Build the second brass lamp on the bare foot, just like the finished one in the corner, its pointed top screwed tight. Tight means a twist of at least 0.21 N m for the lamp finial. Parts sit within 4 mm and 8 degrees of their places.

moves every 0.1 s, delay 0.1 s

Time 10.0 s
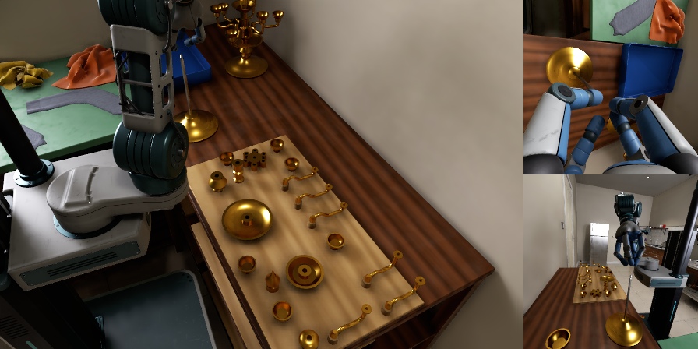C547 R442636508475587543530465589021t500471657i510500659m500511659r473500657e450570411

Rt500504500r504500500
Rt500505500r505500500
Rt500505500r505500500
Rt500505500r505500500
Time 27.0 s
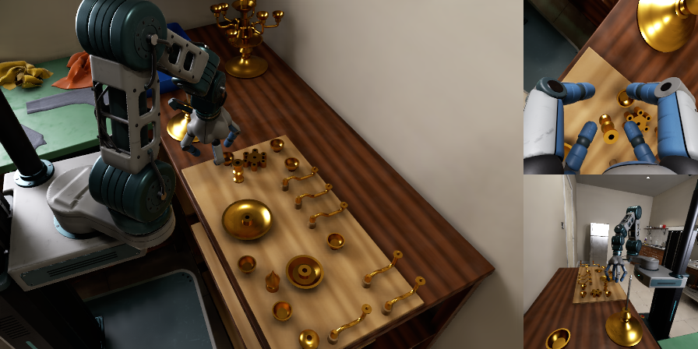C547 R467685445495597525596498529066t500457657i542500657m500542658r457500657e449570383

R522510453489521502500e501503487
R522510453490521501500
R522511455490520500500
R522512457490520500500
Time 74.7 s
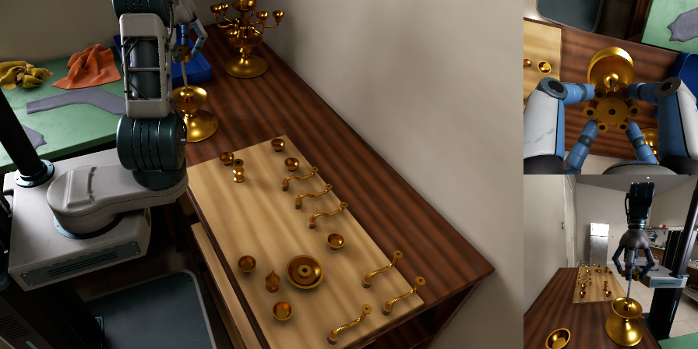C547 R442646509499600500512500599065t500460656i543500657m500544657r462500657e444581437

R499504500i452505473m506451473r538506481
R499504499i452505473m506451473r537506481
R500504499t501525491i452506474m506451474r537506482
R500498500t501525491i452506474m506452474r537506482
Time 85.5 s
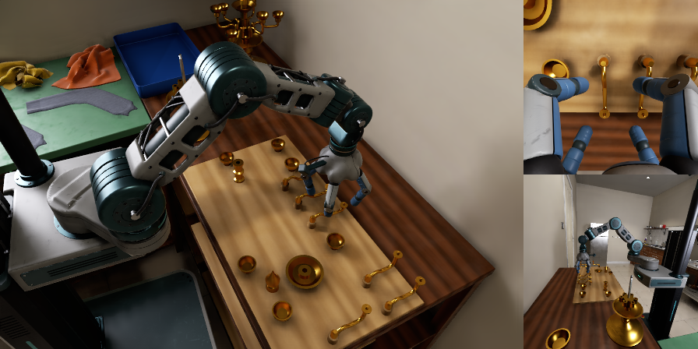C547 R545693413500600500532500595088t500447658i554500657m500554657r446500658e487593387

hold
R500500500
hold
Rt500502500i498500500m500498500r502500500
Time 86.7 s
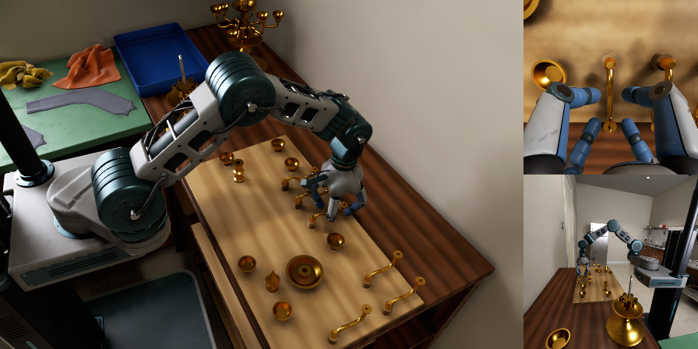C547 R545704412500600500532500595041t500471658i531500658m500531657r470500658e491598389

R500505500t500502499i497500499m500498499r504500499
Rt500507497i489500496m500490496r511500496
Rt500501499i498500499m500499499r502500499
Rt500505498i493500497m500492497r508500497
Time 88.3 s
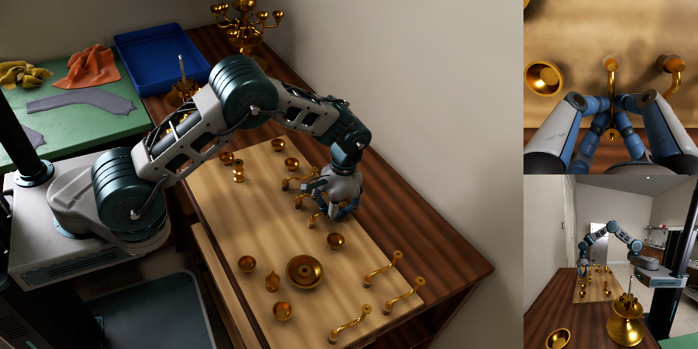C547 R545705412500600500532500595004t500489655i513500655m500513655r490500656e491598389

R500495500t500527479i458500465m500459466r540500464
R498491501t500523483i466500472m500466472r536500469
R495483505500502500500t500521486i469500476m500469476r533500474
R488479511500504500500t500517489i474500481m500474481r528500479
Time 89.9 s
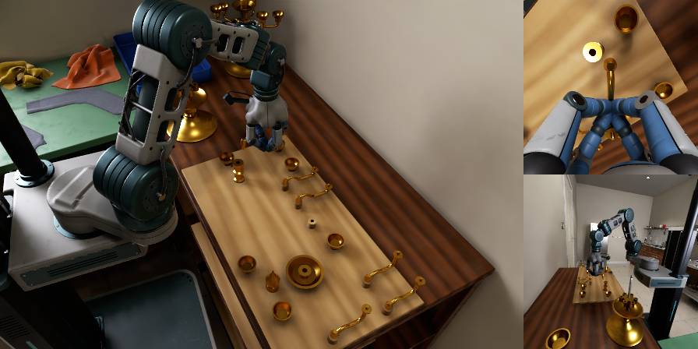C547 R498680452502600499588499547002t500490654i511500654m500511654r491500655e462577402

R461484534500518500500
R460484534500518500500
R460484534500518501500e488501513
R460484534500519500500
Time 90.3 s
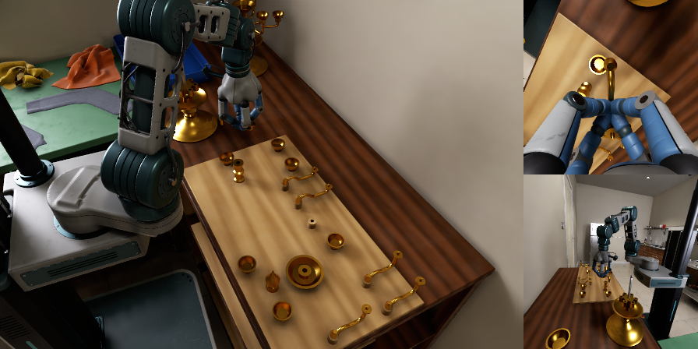C547 R481673467502600498597499522002t500490654i511500654m500511654r491500655e456576408

R460484533500519500500
R460484534500518500500
R462486533500517500500
R465487530500516500500
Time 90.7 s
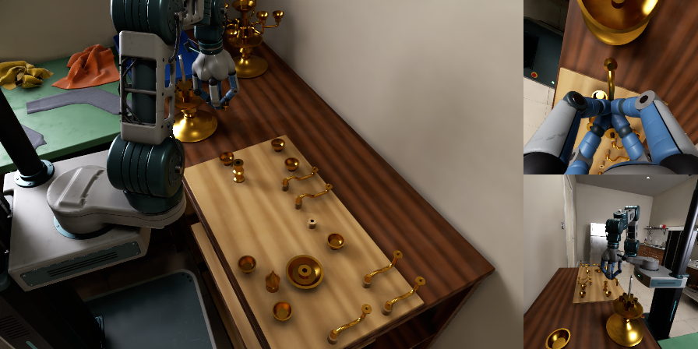C547 R464667481502600498600498495002t500490654i511500654m500511654r491500655e451576416

R470490526500512500500
R478494519500507500500
R488501510
R496505504
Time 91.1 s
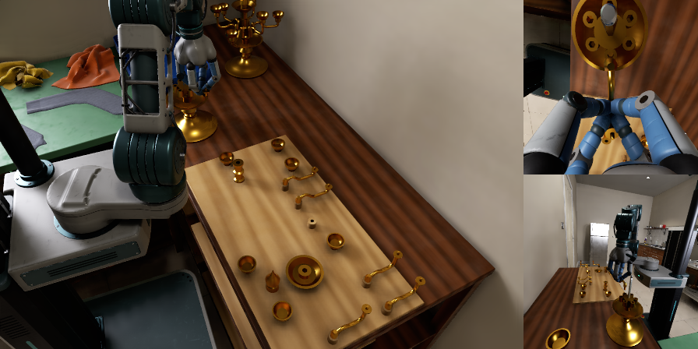C547 R454665490502600497599498483002t500490654i511500654m500511654r491500655e448577423

R499504501
R500501500
hold
hold
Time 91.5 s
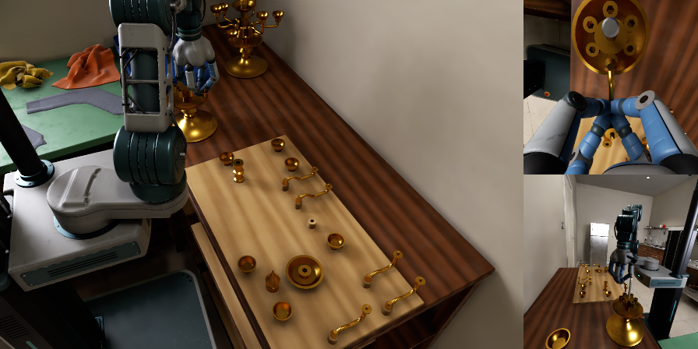C547 R454665490502600497599498484002t500490654i511500654m500511654r491500655e448577424

R500500500501500500500
R500501499501500499500
R500503498501501498500
R500505499501502497500
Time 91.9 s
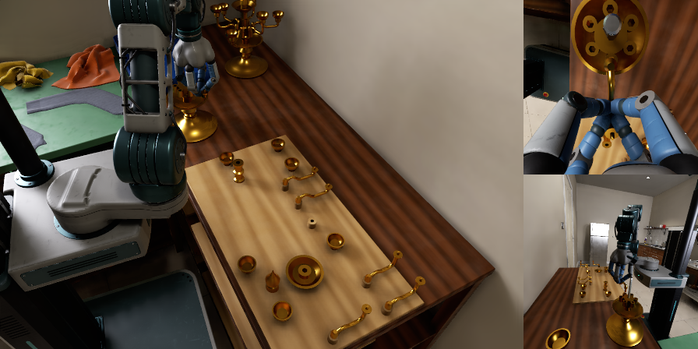C547 R454666490503600498598497483002t500490654i511500654m500511654r491500655e447577423

R499505499501502497500
R499505499
R500505499501500499500
R500505500
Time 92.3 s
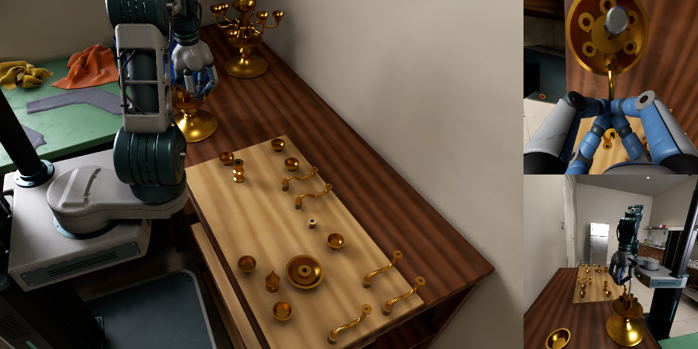C547 R454668489506600500598494481002t500490654i511500654m500511654r491500655e446577423

R500506499
R500507499
R501506499
R501505499
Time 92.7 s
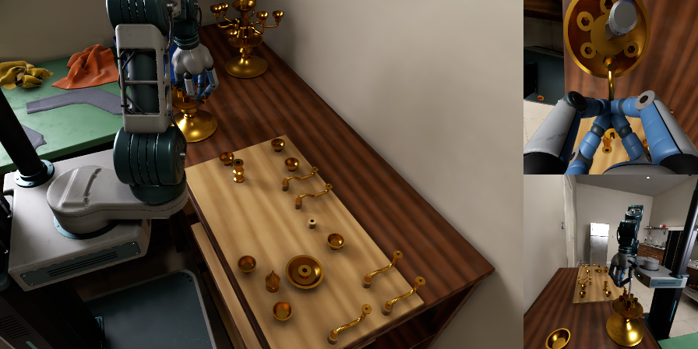C547 R454671490506600500598494481002t500490654i511500654m500511654r491500655e446577423

R501505499
R500506499
R500506499
R501504499
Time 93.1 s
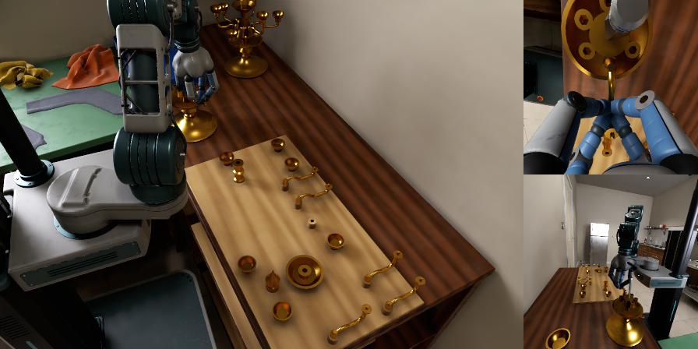C547 R454673490506600500598494481002t500490654i510500654m500511654r491500655e446578424

R500499500500500500500
R500499499
hold
hold
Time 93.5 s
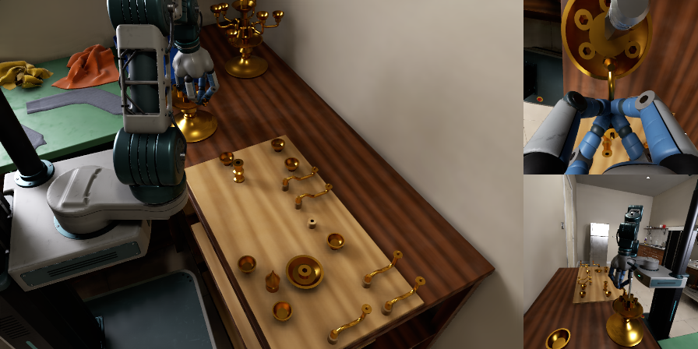C547 R454673490506600501598494481002t500490654i510500654m500511654r491500655e446578424

R501500499499500500500
hold
Rt500523484i467500472m500466472r535500470
Rt500513491i478500483m500477483r524500482
Rt500496499i499500497m500499497r500500496
Rt500484503i515500503m500514503r484500503
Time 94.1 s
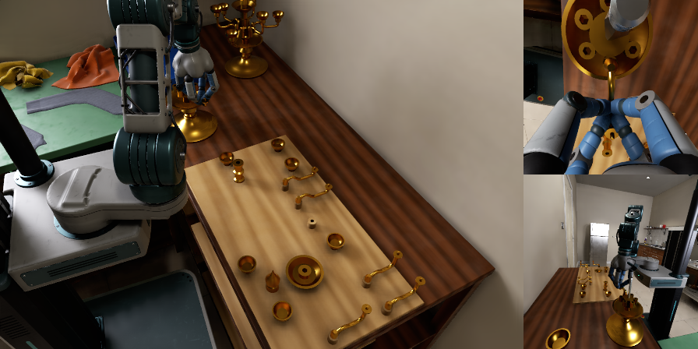C547 R454673490506600500598494481003t500489654i511500654m500511654r490500654e447578424

Rt500482504i517500504m500517503r482500503
Rt500485504i517500505m500516504r483500504
Rt500495502i507500502m500507502r492500502
Rm500501501r498500501
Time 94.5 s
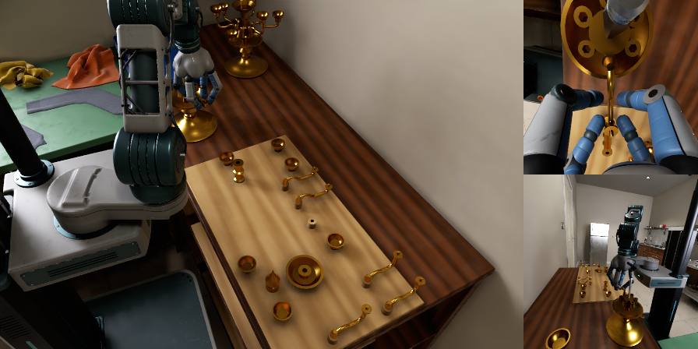C547 R454673489506600500598494481037t500472658i527500658m500527657r473500657e447578424

Rt500502500i499500500r501500500
Rm500499500
R500499500
R500494500
R501488499500499500500
R503479497499496500500
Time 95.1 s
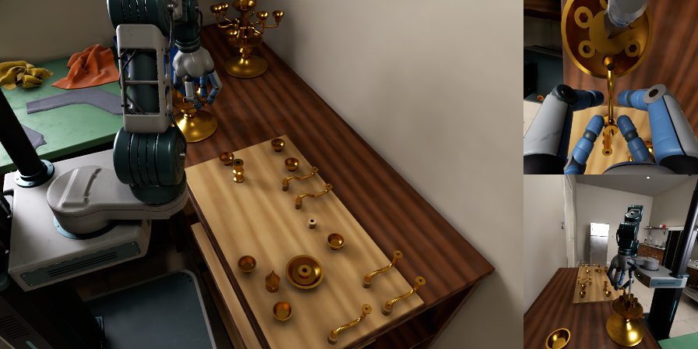C547 R454671489506600500598494481034t500474658i527500658m500527658r473500658e447577423

R509474494499493500500
R523479484499487501500
R536489474499482501500
R543500468499480501500
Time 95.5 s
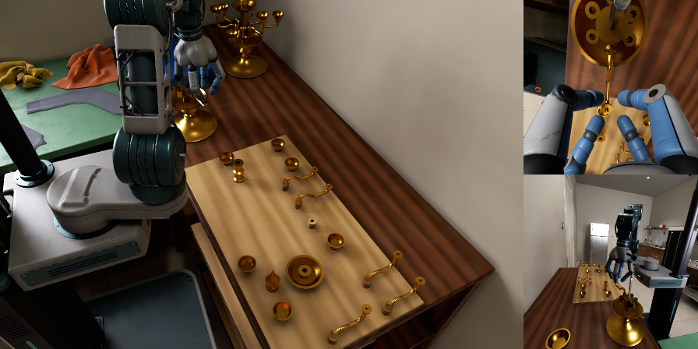C547 R461662485505600500600495496034t500474658i527500658m500527658r473500658e449574415

R544510467499479501500
R544516468499479501500
R544518468499479501500
R543519468499479501500
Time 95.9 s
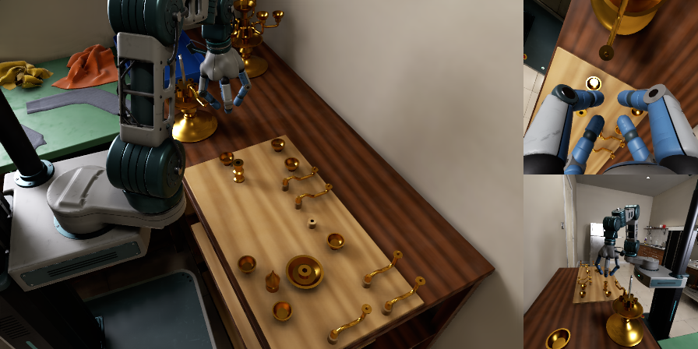C547 R482668469503600500595497531034t500474658i527500658m500527658r473500658e455574408

R543519469499479500500
R543519469499478500500
R543519469500478501500
R543519468500479501500
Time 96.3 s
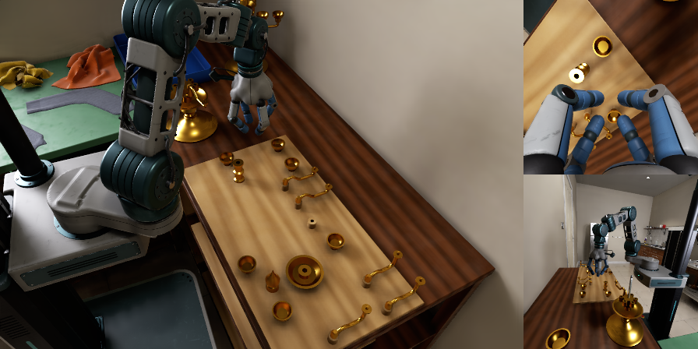C547 R498675457502600500583498556034t500474658i527500658m500527658r473500658e462577404

R544519468500479500500
R543519468500479500500e523514491
R543519469499479500500e524517492
R542519469500479500500
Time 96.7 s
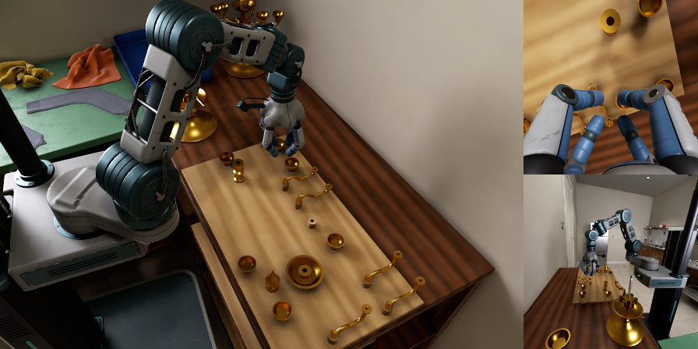C547 R516683444501600500562499578034t500474658i527500658m500527658r473500658e472582400

R541519470500479500500
R536516473500482500500
R530513478500486500500
R521509485500491500500
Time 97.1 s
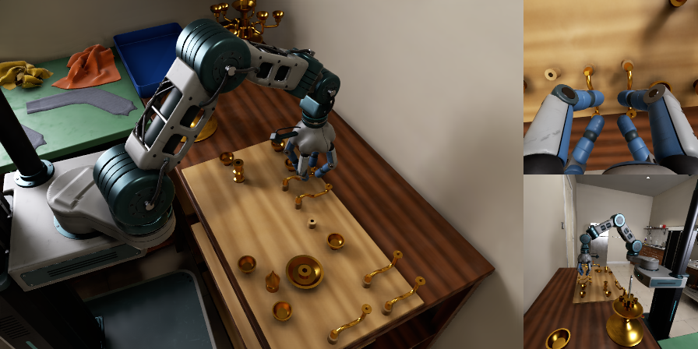C547 R532691432500600500538500593034t500474658i527500658m500527658r473500658e482589397

R514506490
R507503495
R502501499500500499500
hold
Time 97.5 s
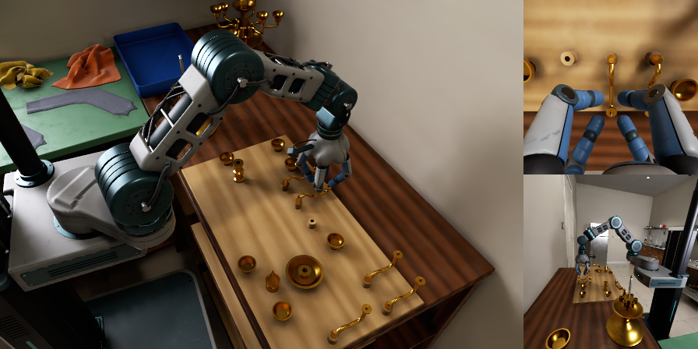C547 R538693428499600500532500595034t500474658i527500658m500527658r473500658e485591396

hold
hold
R499505500
R499510500
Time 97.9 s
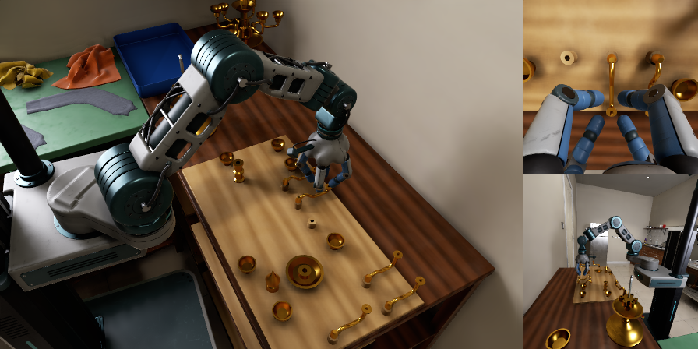C547 R538693428500600500532500595034t500474658i527500658m500527658r473500658e485591396

R499516500
R500520500
R500521500
R500518500
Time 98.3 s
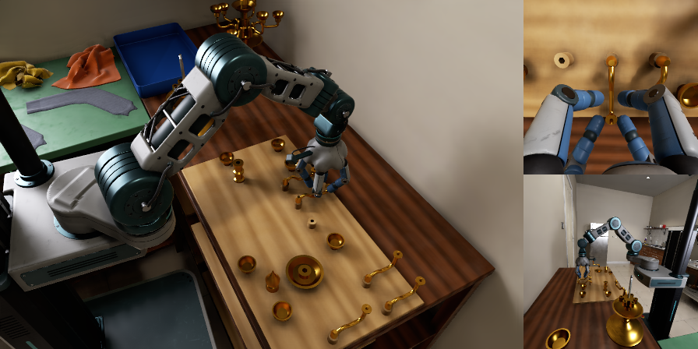C547 R537701428500600500532500595034t500474658i527500658m500527658r473500658e487594398

R500513500
R500508500
R500504500
hold
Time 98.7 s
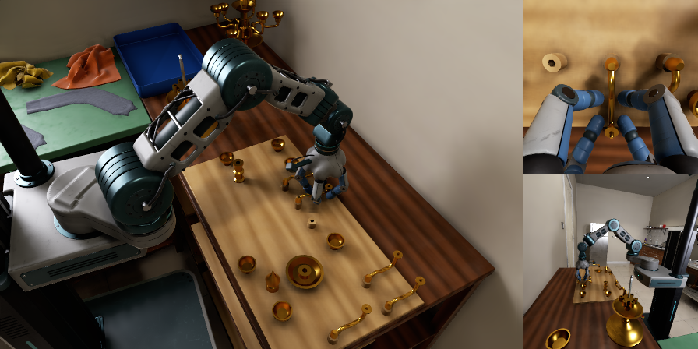C547 R537706428500600500532500595034t500474658i527500658m500527658r473500658e488596399

hold
hold
Rt500506500i495500500m500495500r505500500
hold
Rt500506500i495500500m500495500r505500500
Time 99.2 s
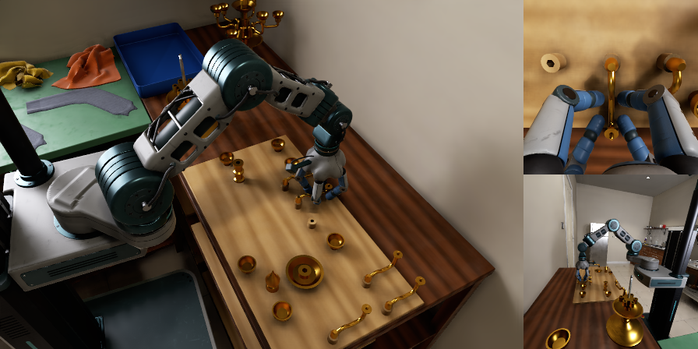C547 R537706428500600500532500595027t500478658i524500658m500524658r476500658e488596399

Rt500506500i494500500m500494500r505500500
Rt500506500i495500500m500495500r505500500
Rt500506500i494500500m500494500r505500500
Rt500506500i494500500m500494500r505500500
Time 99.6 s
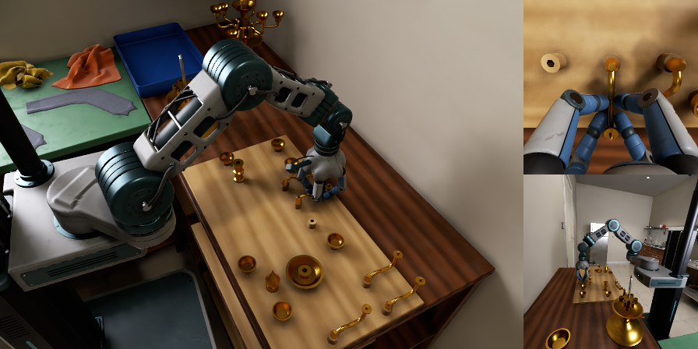C547 R537706428500600500532500595015t500484658i518500658m500518658r482500658e488596399

Rt500500499i499500500m500499500r505500500
Ri500500499m500500499r505500500
Rt500509496i489500495m500489495r508500496
R500498500t500521489i470500482m500471483r524500484
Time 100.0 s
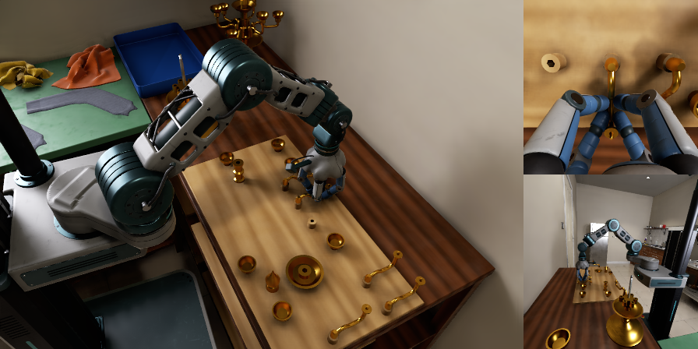C547 R537706428500600500532500595013t500485657i518500658m500517658r485500658e488596399

R500493500t500530481i457500468m500458468r538500469
R497487502500499500500t500527481i461500468m500462469r536500469
R492480506500496500500i462500468m500462468r537500469
R481476512500490500500t500528480i461500467m500462467r537500468
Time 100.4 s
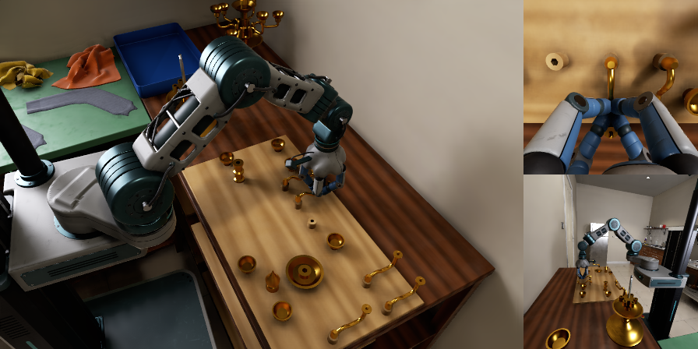C547 R537700429501600500530499595001t500490656i510500655m500510655r490500655e486593398

R467476521500481501500
R461475526500476501500
R458476528499473501500e472484504
R456477528499472501500
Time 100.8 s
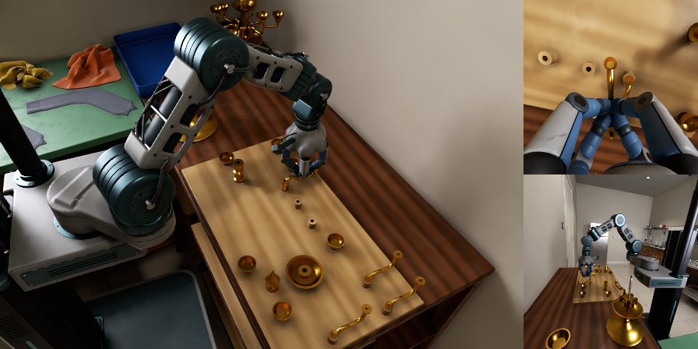C547 R521690439500600500498500600001t500490656i510500656m500510655r490500655e475585400

R455477528500472501500
R456477529500472501500
R456478529500472501500
R456478528500472501500
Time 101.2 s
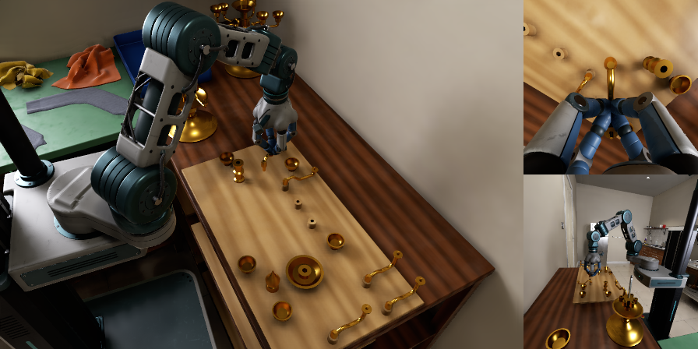C547 R502681451500600500457500590001t500490656i510500656m500510655r490500655e465579401

R456478529500473501500
R456478528500473501500
R457478529500472501500
R457477529500472501500
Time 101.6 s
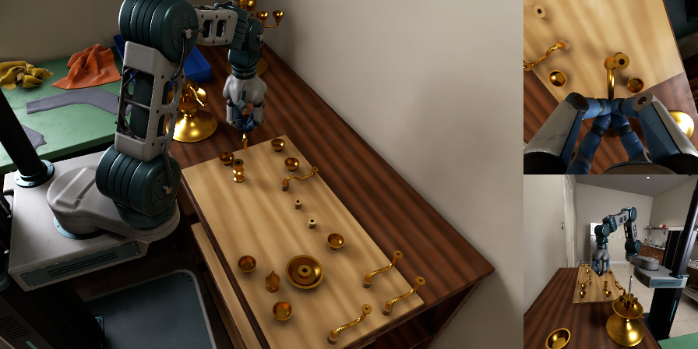C547 R484671463499600500425499566001t500490656i510500656m500510655r490500655e457576404

R456477529500472501500
R456478528501472501500
R456478528501473501500
R456478528500473501500
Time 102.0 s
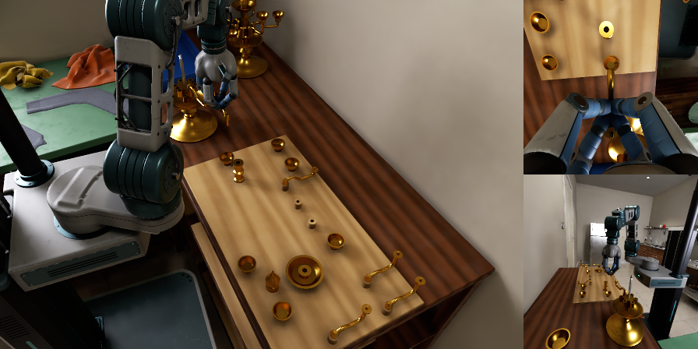C547 R465662475498600500405498530001t500490656i510500656m500510655r490500655e451574408

R456478529500472501500
R457478529500472501500
R457478528501473500500
R456479528501473500500
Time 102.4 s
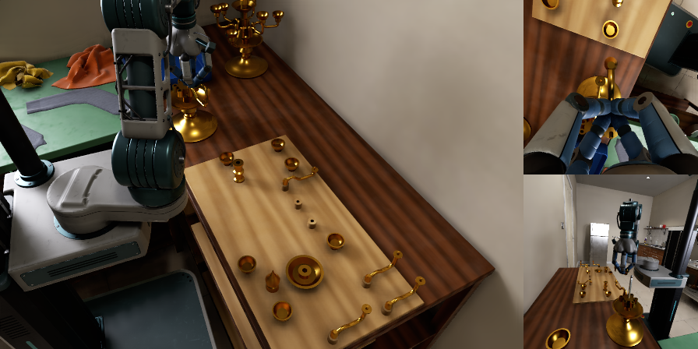C547 R446652488498600500401498490001t500490656i510500656m500510655r490500655e447574417

R455480529501472501500e489507526
R455486529500472501500
R455495529501472501500
R458510528501473501500
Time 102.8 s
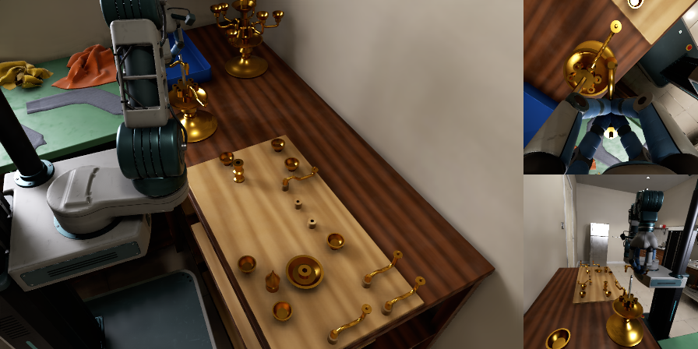C547 R427646500497600500413497450001t500490656i510500656m500510655r490500655e441577429

R466527522501474501500
R479536514501478500500
R490536507501484500500
R497529502501491500500
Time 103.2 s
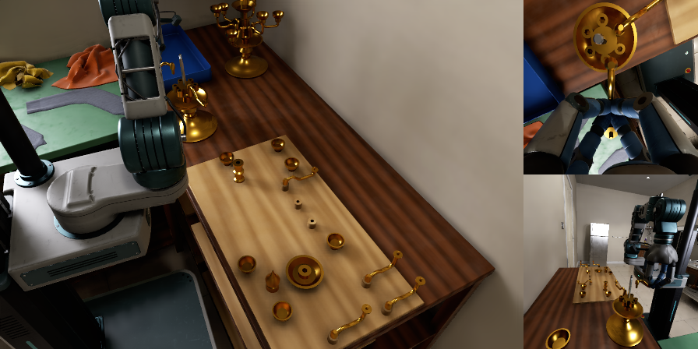C547 R416659507497600499434497425001t500490656i510500656m500510655r490500655e436582439

R500520500
R500511499
hold
hold
